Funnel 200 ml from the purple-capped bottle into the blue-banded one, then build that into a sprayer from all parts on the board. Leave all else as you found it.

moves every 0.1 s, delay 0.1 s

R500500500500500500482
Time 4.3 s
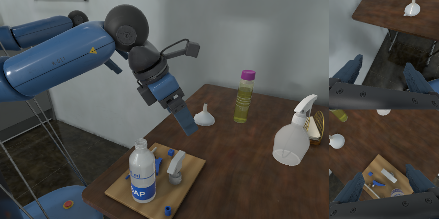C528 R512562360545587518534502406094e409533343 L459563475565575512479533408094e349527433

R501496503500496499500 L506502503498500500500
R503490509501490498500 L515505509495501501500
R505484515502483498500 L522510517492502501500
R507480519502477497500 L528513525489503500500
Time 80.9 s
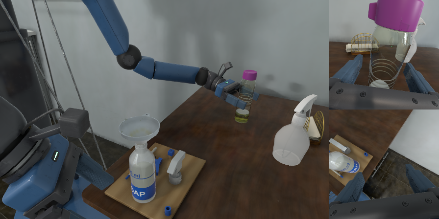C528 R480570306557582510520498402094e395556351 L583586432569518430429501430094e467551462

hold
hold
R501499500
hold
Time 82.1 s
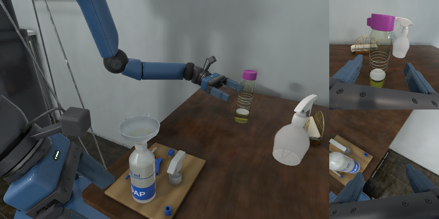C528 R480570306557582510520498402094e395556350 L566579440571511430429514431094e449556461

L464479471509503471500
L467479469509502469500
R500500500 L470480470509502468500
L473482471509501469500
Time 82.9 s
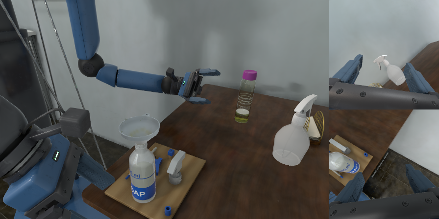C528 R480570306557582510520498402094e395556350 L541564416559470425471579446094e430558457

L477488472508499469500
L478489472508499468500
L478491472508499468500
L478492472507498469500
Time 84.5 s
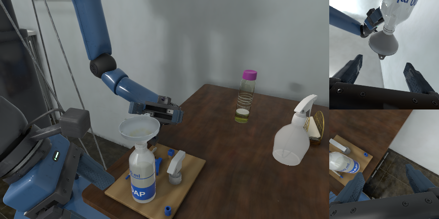C528 R480570306557582510520498402094e395556350 L494557359480451415597504474094e444557451

hold
L500500501500500500500
hold
L500500499
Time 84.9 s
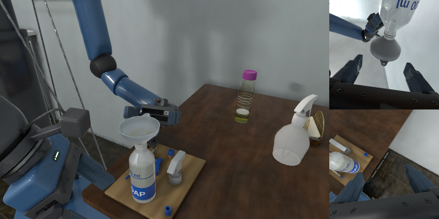C528 R480570306557582510520498402094e395556350 L492558358478452415597500475094e444557451

L499501493500500499500
L497502487499500498500
L495503481498500498500
L494504476498500498500
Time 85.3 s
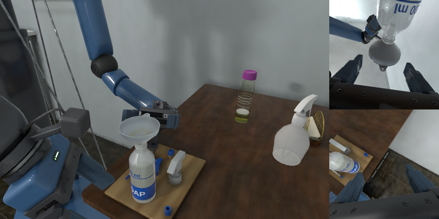C528 R480570306557582510520498402094e395556350 L491558354477452415597498475094e446557449

L494504477499500498500
L495503482
L497501488500500499500
L498501493
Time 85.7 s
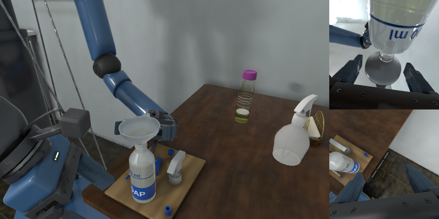C528 R480570306557582510520498402094e395556350 L489560344476451416597495475094e450555443

L499500497500500500500
hold
hold
L500500500500500500497
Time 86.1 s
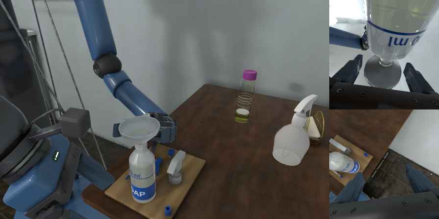C528 R480570306557582510520498402094e395556350 L489560343476451416597495475094e450555442

hold
hold
hold
L500500501500500500497
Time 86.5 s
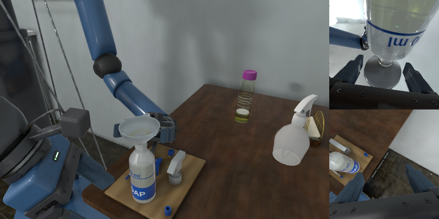C528 R480570306557582510520498402094e395556350 L489560343476451416597495475091e450555442

hold
L500499500500500500497
hold
L499500500500500500497
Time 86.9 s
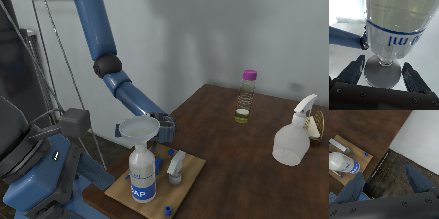C528 R480570306557582510520498402094e395556350 L489560343476451416597495475085e450555442

hold
L500500500500500500497
hold
L500500500500500500497
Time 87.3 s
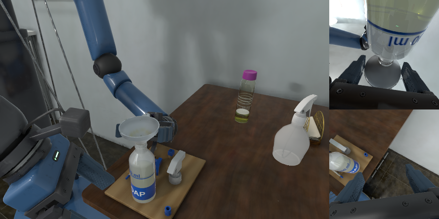C528 R480570306557582510520498402094e395556350 L489560343476451416597495475081e450555442

hold
L500500500500500500497
hold
hold
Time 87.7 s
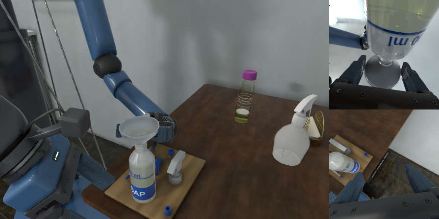C528 R480570306557582510520498402094e395556350 L489560343476451416597495475079e450555442

L500500500500500500497
L500497500
L500491500
L500480500
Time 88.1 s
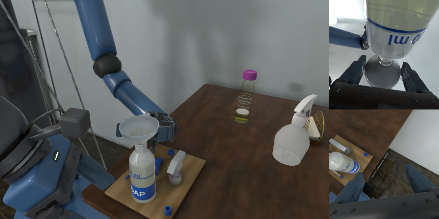C528 R480570306557582510520498402094e395556350 L489559343476451416597495475079e450555442

L500467501
L503471508503502505500
L510489519509505514500
L515505527512507520500
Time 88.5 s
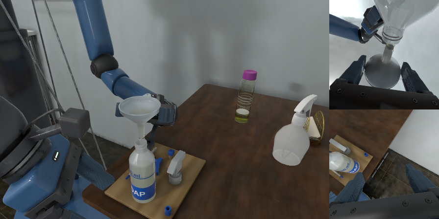C528 R480570306557582510520498402094e395556350 L490548345477453415596502473079e446556446

L516512529513507522500
L516514528513506523500
L516515527512505523500
L516515527512504523500
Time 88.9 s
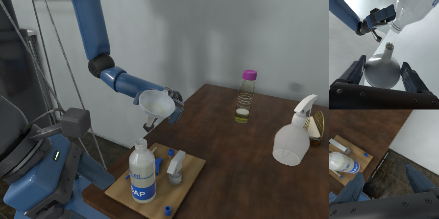C528 R480570306557582510520498402094e395556350 L497553358482464408586540468079e442557453

L515514526511503524500
L515514526511502524500
L515514526511501524500
L515513526510500525500
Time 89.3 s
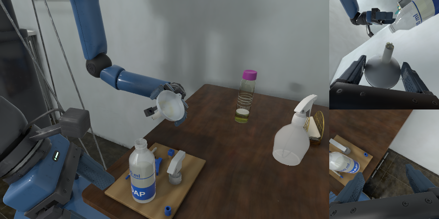C528 R480570306557582510520498402094e395556350 L505560370489476403564573475079e438558456

L515514526509500525500
L515513525508499525500
L515513524508497525500
L515513524508496525500
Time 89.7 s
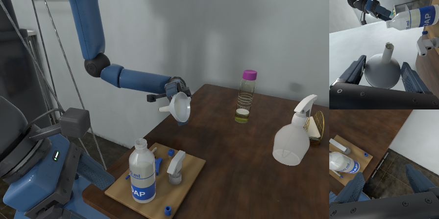C528 R480570306557582510520498402094e395556350 L511566382498488401531594488079e437558457

L514513525507496525500
L514513525506495525500
L514512524506494525500
L514512524506493525500
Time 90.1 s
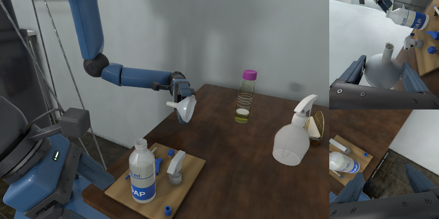C528 R480570306557582510520498402094e395556350 L518572393507500400493600500079e436558457

L514513524505493525500
L514513523504492525500
L514512523503491525500
L514511523503490524500
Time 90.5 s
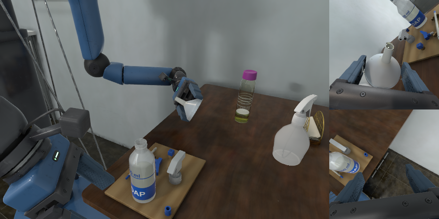C528 R480570306557582510520498402094e395556350 L525578403516513402455589504079e436558458

L513512524503489524500
L513512524502489524500
L513511523501488523500
L513511523500488523500
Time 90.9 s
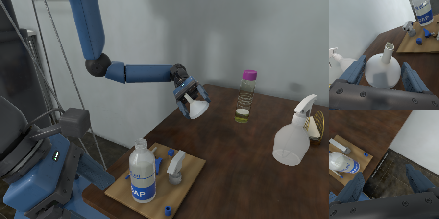C528 R480570306557582510520498402094e395556350 L531583414525524406426567497079e437558458

L513512523500487523500
L513512523500486523500
L512511522499486523500
L512511522499486522500
